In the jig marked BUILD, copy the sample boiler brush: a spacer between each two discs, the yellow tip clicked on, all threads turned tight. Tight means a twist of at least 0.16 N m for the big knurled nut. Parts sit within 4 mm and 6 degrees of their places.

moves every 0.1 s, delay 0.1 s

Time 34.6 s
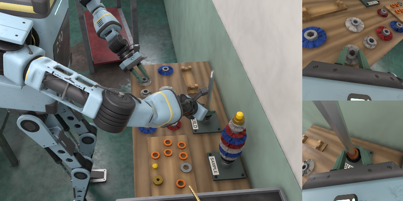C545 R554722461561561550563500423042e472648390 L489738528560562450436500423031e418668612

R490496491 L502485499
R480492483e484502471 L506474494500499500500
R472491476 L511464487
R468495468 L520460479500499500500e522495496
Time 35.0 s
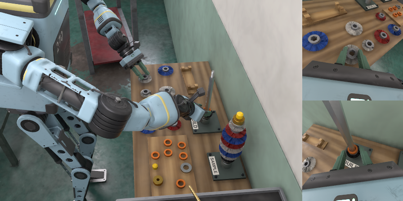C545 R548719456561561550563500422042e466648378 L491729527561562450437500422031e422663613

R466505464500500501500 L526463473500498500500e528501489
R468513462 L529463469500498500500e532503483
R472515462 L530462469500498500500e534501481
R472520464 L529463469500498500500
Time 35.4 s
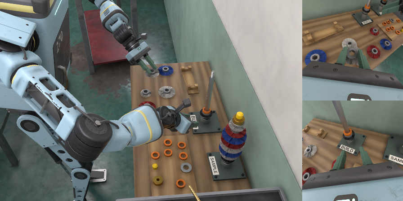C545 R534721441561562550563500422042e453650363 L502713515562562452439500421031e435664607

R475518468 L529463470500497500500
R483511477 L529462470
R489508486 L529463470500498500500
R495504494 L529463470500497500500
